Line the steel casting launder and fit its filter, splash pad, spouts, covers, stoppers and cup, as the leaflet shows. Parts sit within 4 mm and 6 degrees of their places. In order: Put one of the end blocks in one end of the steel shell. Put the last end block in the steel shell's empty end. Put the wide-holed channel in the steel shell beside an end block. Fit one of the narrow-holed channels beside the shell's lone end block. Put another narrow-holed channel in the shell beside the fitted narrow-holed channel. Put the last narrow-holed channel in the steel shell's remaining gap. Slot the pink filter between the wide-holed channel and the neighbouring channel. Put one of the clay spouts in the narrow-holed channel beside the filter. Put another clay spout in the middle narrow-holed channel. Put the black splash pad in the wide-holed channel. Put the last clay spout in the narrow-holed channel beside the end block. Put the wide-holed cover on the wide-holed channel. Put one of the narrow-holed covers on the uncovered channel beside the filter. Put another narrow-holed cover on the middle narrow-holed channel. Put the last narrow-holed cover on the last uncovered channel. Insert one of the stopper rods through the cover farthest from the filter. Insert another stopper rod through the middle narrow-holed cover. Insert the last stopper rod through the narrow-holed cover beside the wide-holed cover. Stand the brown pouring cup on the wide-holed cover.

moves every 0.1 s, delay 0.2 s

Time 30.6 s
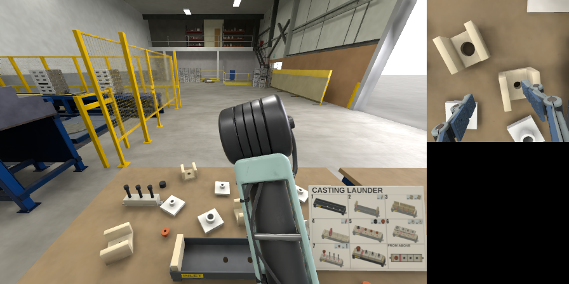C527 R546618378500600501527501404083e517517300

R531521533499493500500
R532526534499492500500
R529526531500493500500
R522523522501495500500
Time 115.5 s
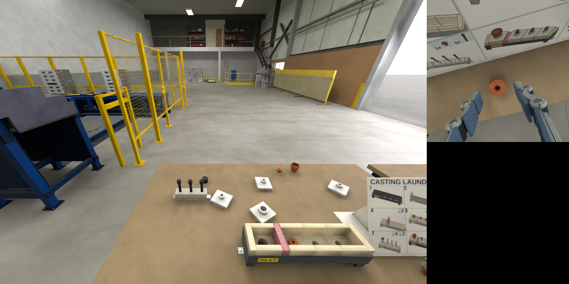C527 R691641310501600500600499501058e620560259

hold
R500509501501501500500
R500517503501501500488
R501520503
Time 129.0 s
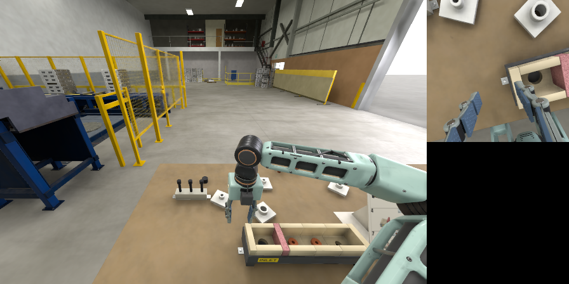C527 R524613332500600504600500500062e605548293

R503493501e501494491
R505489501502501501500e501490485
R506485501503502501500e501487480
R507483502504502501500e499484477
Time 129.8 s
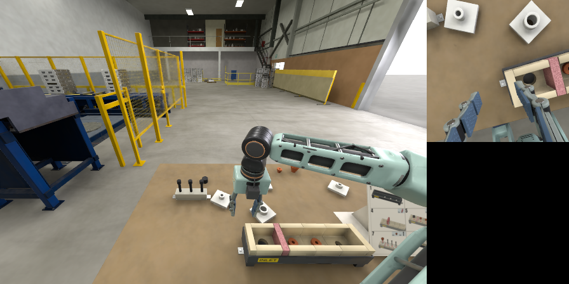C527 R528604333499600510600501498062e605540281

R505474499506502499500e484474462
R503474498505501499500e479473462
R501475499505501498500e474473463
R498477500505501497500e468473465
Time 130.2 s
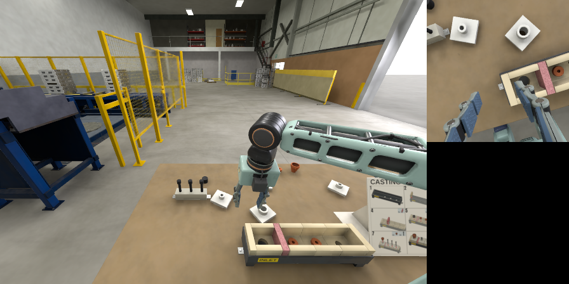C527 R531593333500598518600501495062e600530265

R495480500504500497500e464474468
R493484501503499496500e460475472
R491489503502499496500e456477478
R488493506501499496500e454479484
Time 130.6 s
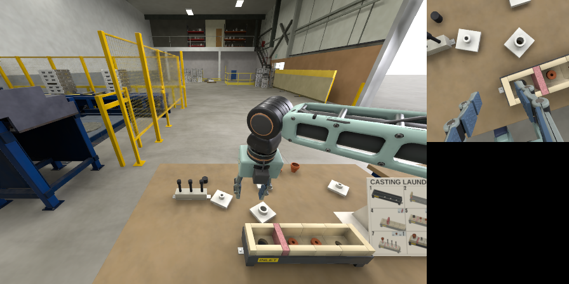C527 R530583333504597525600498494062e587518250

R487498508500499496500e453481491
R487503511499499496500e453483497
R487508512498498497500e454486503
R488513514497498498500e457489509
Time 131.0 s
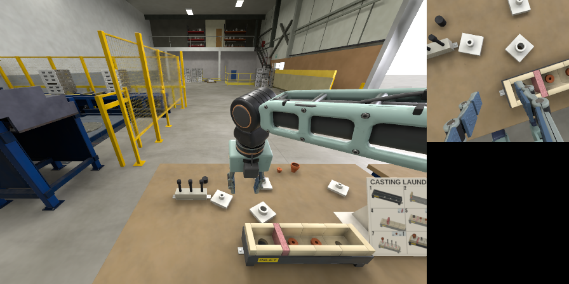C527 R525580335510596526600491495062e567509243

R490517516496499499500e461492515
R490520517495499500500e465494520
R491522517495498501500e470496523
R494524516496498502500e475498524
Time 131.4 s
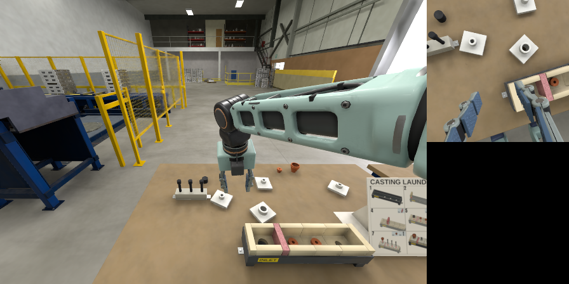C527 R520586341513597521599487498062e548504247

R495526516496499502500
R496525514495500503500
R497525514495500503500
R499523513497500504500
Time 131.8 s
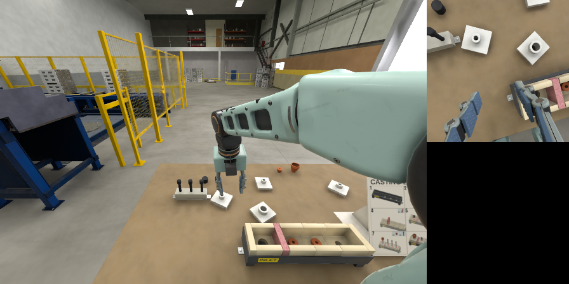C527 R517596348511598514599489501062e536503258

R499521510497500504500e496503520
R500518508497500504500e499503519
R501516508498500504500e500503517
R499513506499500503500e500502513
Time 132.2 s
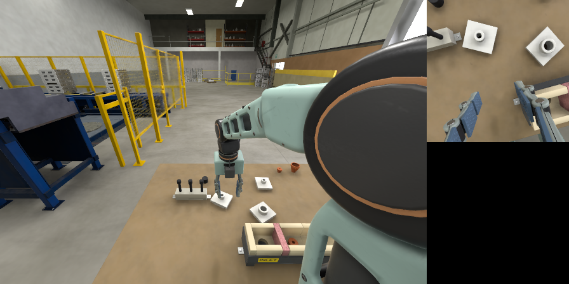C527 R516606353505600507600494502062e532504269

R500509504499500502500
R500505503
R500503502
hold
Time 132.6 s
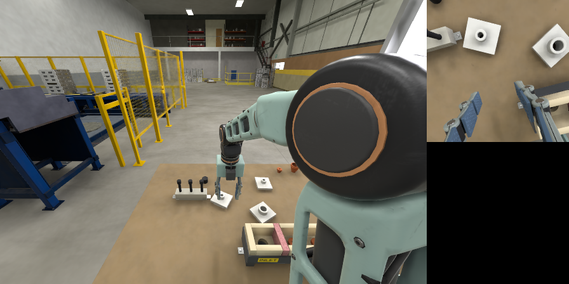C527 R516612356501600504600499502062e532505275

hold
hold
R497494507
R493490517
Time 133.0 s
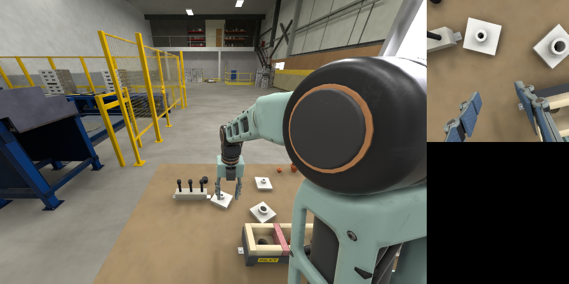C527 R516613356501600504600499502062e532505276

R487494531
R483502542
R481507547
R481509547500500501500
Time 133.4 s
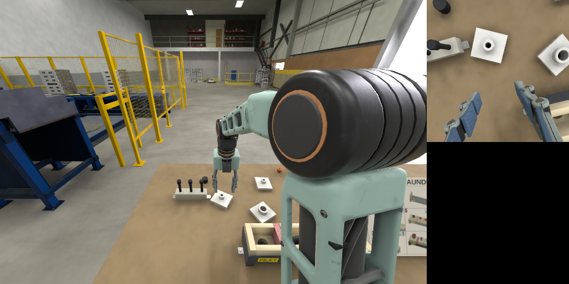C527 R512611366501600504600499502062e530507282

R481511547
R481512547
R481512546
R481512546
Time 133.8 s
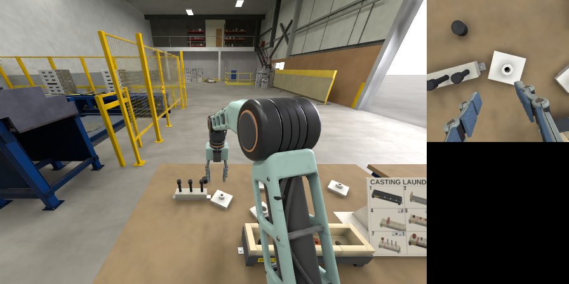C527 R504614384500600502600500502062e525516301

R481515546
R481518545
R482523543
R483527540
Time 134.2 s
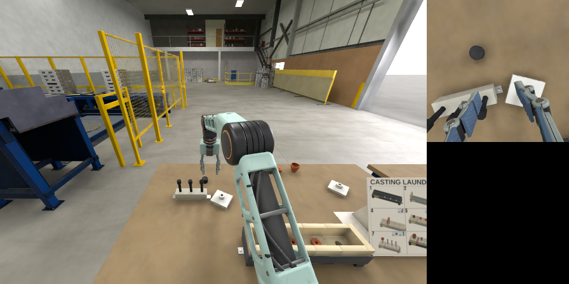C527 R495621406500600502600500501062e519531319

R487533532
R490536524
R495530514
R498521506
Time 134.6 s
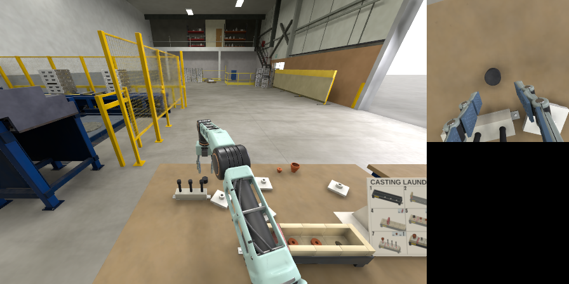C527 R488633421500600502600500501062e514555334

R500509502
hold
hold
hold
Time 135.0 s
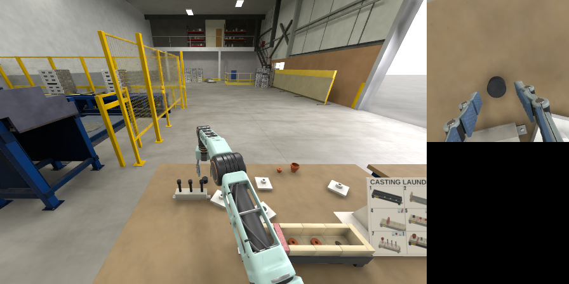C527 R487641423500600503600500501062e513564337

R499508500
R498516500500500500488
R498519500
R499515500
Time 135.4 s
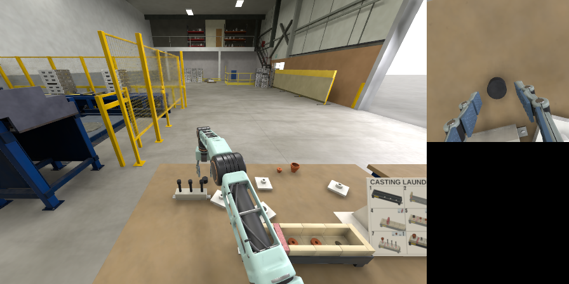C527 R487642423500600503600500501062e513564337

R499508500
hold
R500500500
R500500500500500500475
